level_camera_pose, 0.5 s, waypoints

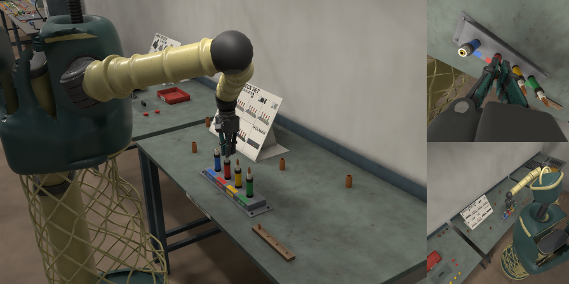R 17 801 1610, 0 100 0, 72 0 -70, 8. Base. Camera 957, -2 43 90, 100 5 0
R504700652500600500572500430008 B500500500

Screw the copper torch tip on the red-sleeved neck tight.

R505700651500600499513499401000
